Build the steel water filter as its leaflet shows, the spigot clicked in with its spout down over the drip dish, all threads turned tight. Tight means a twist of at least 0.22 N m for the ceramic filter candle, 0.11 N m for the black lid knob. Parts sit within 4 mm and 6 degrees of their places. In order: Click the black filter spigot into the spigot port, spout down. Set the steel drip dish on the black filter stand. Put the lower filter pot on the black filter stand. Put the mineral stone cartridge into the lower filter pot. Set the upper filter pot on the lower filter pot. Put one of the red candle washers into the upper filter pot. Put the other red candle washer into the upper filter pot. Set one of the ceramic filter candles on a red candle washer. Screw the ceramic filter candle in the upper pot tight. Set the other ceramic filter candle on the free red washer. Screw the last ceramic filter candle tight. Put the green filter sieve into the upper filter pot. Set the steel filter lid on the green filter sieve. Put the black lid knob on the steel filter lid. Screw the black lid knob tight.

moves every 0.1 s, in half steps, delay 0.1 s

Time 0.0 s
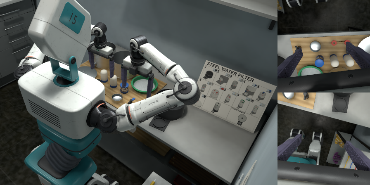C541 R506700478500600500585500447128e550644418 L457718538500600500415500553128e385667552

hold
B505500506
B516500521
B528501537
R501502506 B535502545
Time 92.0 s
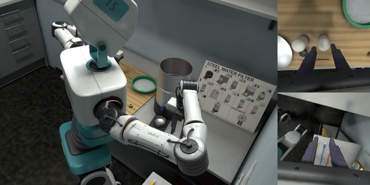C541 R552713424500600500584500446033e543644350 L470749578500600500585500447049e396672573

L500528502
L500536500
L500542500
L500546500
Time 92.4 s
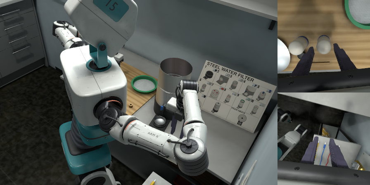C541 R552713424500600500584500446033e543644350 L470755578500600500585500447057e397672574

L500538500
L500526500
L500512500
hold
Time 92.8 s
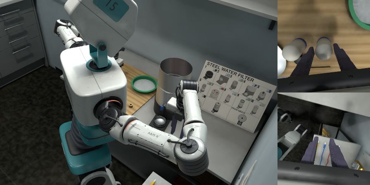C541 R552713424500600500584500446033e543644350 L470764578499600500585500447057e400671576

L500500500
hold
L500500500500500500460
L500500500500500500460
L500500500500500500460
L500500500500500500460
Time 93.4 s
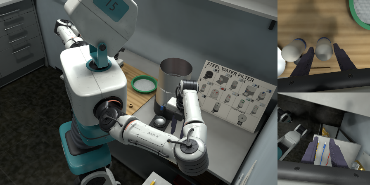C541 R552713424500600500584500445033e543644350 L470764578500600500585500447056e400671576

L500500500500500500490
L500500500500500500490
L500500500500500500490
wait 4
L507478495500498500500
L516452491500494500500
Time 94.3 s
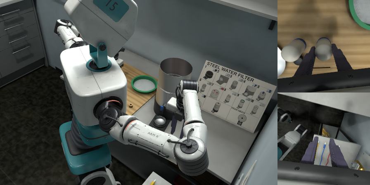C541 R552713424500600500584500446033e543644350 L470763578499600500585500447047e400671576

L533434480500488500500
L551424472500482500500
L560418468500480500500
L562418466500478500500
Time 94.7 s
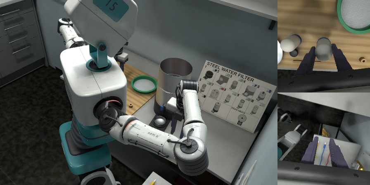C541 R552713424500600500584500445033e543644350 L481746572500600500591500458047e407668579

L560418466500478500500
L560418466500480500500
L562418466498478500500
L562418466498478500500
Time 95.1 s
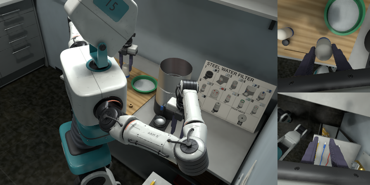C541 R552713424500600500584500445033e543644350 L493730566500600500596500472047e418664583

L560418466500480500500
L560418466500480500500e576450500
L560418466500478500500e571448495
L562418468500478498500e570448488
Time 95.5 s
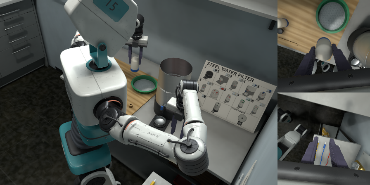C541 R552713424500600500584500445033e543644350 L508709557499600500600501491047e439651584

L562418466500478498500e569448482
L560418466500478500500e569448476
L560418466500480500500e567452471
L562420466500480498500e562450466
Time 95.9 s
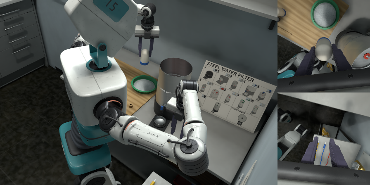C541 R552713424500600500584500445033e543644350 L520693551499600500600501506047e451642581

L558430467500480498500
L558446469500480498500
L569470464500476498500
L581490456500472500500
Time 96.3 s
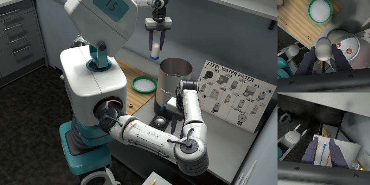C541 R552713424500600500584500446033e543644350 L533679543500600500598500522047e465632572

L586500453500470500500
L583506456500470498500
L569528464500476498500
L555550471500482498500
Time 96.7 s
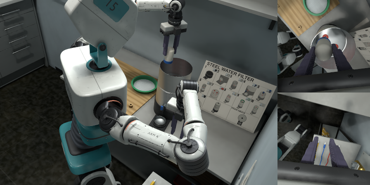C541 R552713424500600500584500445033e543644350 L553681532499600500589501545047e485630558

L550572476500482498500
L551584474500482498500
L551584474500482498500
L546578475500484498500
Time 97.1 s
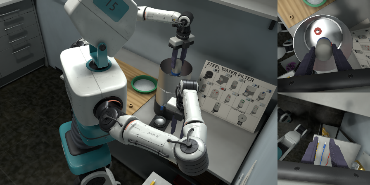C541 R552713424500600500584500446033e543644350 L564698526500600500582500557047e494637552

L534562483500488498500
L521540490
L509518496498498500500
hold
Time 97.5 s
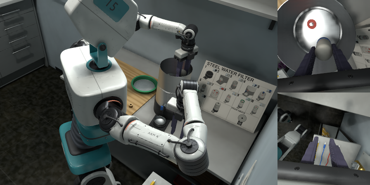C541 R552713424500600500584500446033e543644350 L570708523500600500579500561047e499642549

hold
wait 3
L498498500
hold
hold
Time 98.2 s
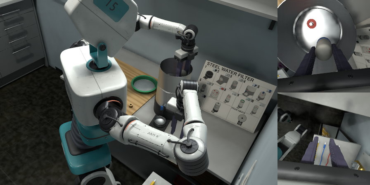C541 R552713424500600500584500445033e543644350 L570708523500600499579500561047e499642549

hold
L500502500
L500506500
L498510500
L498510500
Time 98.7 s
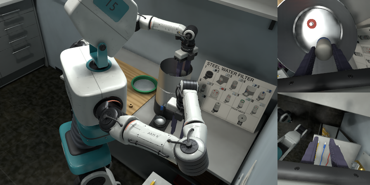C541 R552713424500600500584500445033e543644350 L570709523500600499579500561047e499643549

L500508500
L500508500
L500512500
L500500500
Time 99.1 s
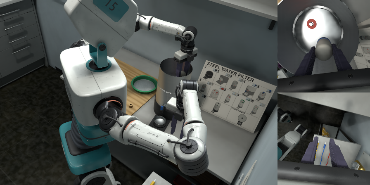C541 R552713424500600500584500445033e543644350 L569710523500600500579500561047e499643550

hold
hold
hold
hold
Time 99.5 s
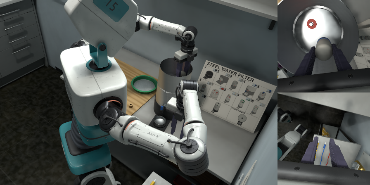C541 R552713424500600500584500446033e543644350 L569710523500600499579500561047e499643550

hold
hold
L500502500
hold
L500504500
L500506500
hold
L500506500500500500500
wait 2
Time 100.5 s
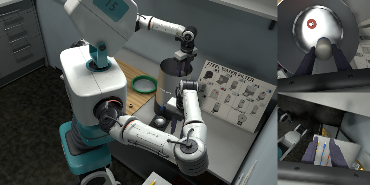C541 R552713424500600500584500445033e543644350 L569710523500600500579500561047e499643550

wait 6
L502508502
L502508500
L500506498
hold
L498508500
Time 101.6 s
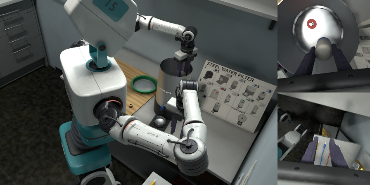C541 R552713424500600500584500446033e543644350 L569710523500600500579500562047e499643550

hold
L498506502
hold
L499506504
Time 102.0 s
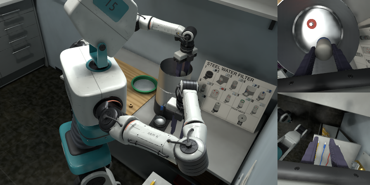C541 R552713424500600500584500445033e543644350 L569710523501600500579499561047e499643550

hold
L502508502
hold
L503508503
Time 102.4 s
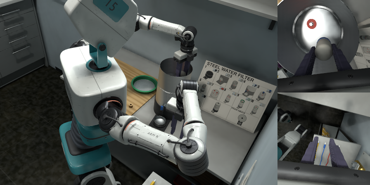C541 R552713424500600500584500445033e543644350 L569710523500600499579500561047e499643550

hold
L504506501
L504508499
hold
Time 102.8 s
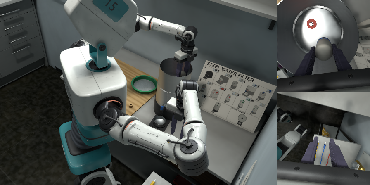C541 R552713424500600500584500446033e543644350 L569710523500600500579501561047e499643549

L503506497
L501506496
hold
L499506494
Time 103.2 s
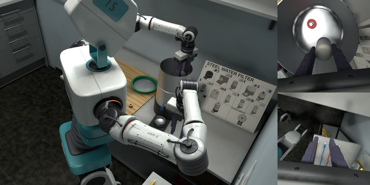C541 R552713424500600500584500446033e543644350 L569710523500600500579500562047e499643549

L499506496
L497506495
L494506499
hold
